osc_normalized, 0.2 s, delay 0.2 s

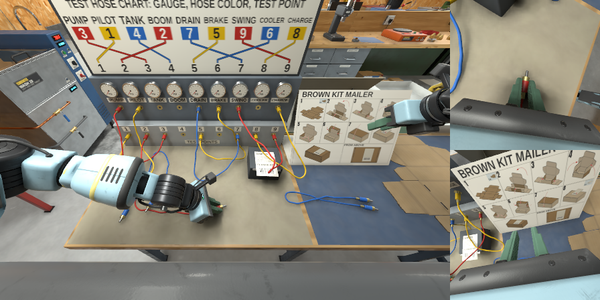R 504 -439 262, 57 0 -82, 0 -100 0, 27. L 374 26 16, 16 -54 -83, -96 -28 0, 14. Base. Head 0 47. Camera 142 -1 550, 68 0 -73, 0 -100 0

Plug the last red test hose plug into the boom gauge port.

[0.000, 0.000, 0.000, 0.000, 0.000, 0.000, 0.52, 0.002, 0.221, 0.170, -0.001, -0.004, 0.081, 1.00, 0.000, 0.000, 0.000, 0.000, 0.000]
